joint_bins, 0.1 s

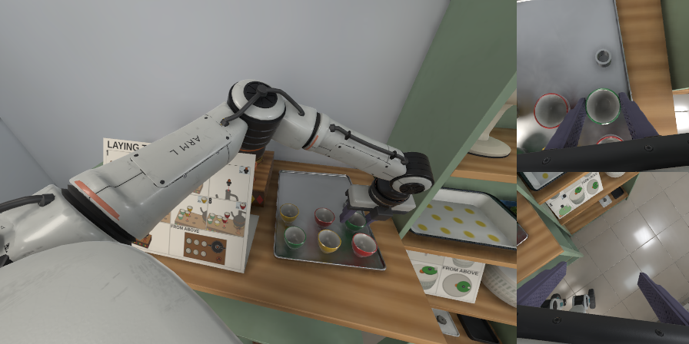R joints 144 68 -104 119 -68 106 -114, 365 -321 316, 25 -7 -97, -26 -97 0, 128. L joints 101 5 -119 69 89 -71 98, 604 77 48, 30 20 -93, 54 -84 0, 58. Torso joints 394. Base. Head 40 37. Camera 137 56 497, 61 52 -60, 65 -76 0

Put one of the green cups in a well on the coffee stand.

128 128 128 128 128 128 128 255 133 130 129 131 131 125 128 95 128 128 128 128 128 128
